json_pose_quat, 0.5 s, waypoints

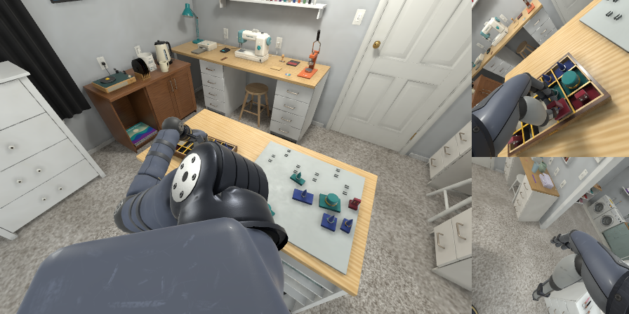R 496 -114 1293, 0 0 -100, 100 0 0, 96, tips 15 -12 123, 21 106 124, 4 106 125, -13 107 122, -28 104 102. L 28 711 945, 0 0 -100, -66 -75 0, 8, tips 15 -36 124, 23 -59 125, 6 -58 125, -10 -43 56, -22 -42 50. Base. Head 79 46. Camera 65 79 1541, 13 68 -72, 98 -19 0
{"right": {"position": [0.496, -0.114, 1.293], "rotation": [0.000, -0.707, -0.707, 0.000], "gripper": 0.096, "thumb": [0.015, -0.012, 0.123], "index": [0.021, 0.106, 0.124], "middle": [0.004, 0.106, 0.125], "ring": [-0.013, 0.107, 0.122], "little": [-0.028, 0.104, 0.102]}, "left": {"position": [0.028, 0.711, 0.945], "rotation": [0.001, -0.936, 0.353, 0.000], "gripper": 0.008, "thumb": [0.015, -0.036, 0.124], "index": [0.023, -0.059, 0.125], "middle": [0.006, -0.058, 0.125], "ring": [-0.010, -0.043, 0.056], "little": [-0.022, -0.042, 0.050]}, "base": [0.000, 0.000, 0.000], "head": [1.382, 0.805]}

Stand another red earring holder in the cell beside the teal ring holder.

{"right": {"position": [0.496, -0.113, 1.293]}, "left": {"position": [0.029, 0.712, 0.934], "rotation": [0.000, -0.932, 0.363, 0.001], "gripper": 0.000, "thumb": [0.016, -0.046, 0.121], "index": [0.023, -0.055, 0.123], "middle": [0.006, -0.053, 0.123], "ring": [-0.010, -0.042, 0.056], "little": [-0.021, -0.042, 0.050]}, "head": [1.381, 0.806]}
